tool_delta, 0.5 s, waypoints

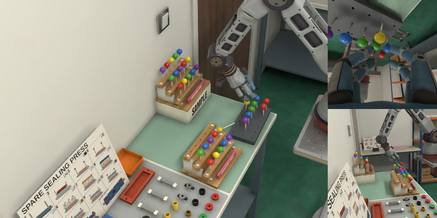R 290 1224 1397, 57 82 -1, 3 0 100, 31, tips 18 -23 147, 18 23 146, -18 24 147, -18 -23 147. Base. Camera 1350, -4 68 73, 100 7 0

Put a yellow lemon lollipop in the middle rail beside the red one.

R515497528500500500501t500499500i500500500m500500500r500500500
